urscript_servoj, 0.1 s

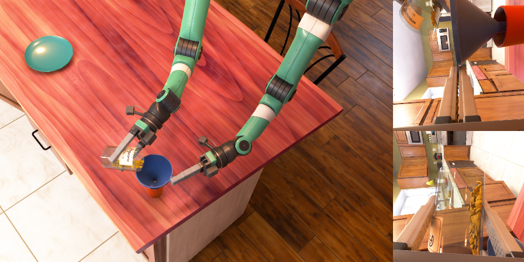R joints -13 26 76 -42 -33 -42, 624 -147 212, 96 -15 -22, -20 15 -97, 68. L joints -9 21 58 115 -24 -27, 570 17 159, 86 -51 0, 0 0 -100, 1. Torso joints 421. Base. Camera 1049 264 1355, -48 -19 -86, -47 88 6
servoj([-0.2275, 0.4590, 1.3253, -0.7308, -0.5833, -0.7245]) # right
rq_move(39) # right
servoj([-0.1572, 0.3752, 1.0061, 2.0015, -0.4241, -0.4667]) # left
rq_move(251) # left
set_torso([0.421])
set_base([0.000, 0.000, 0.0000])

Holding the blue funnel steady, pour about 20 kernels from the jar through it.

servoj([-0.1425, 0.4824, 1.3529, -0.4335, -0.6205, -0.8528]) # right
rq_move(70) # right
servoj([-0.1574, 0.3756, 1.0114, 1.9918, -0.4217, -0.4552]) # left
rq_move(255) # left
set_base([0.000, 0.000, 0.0001])
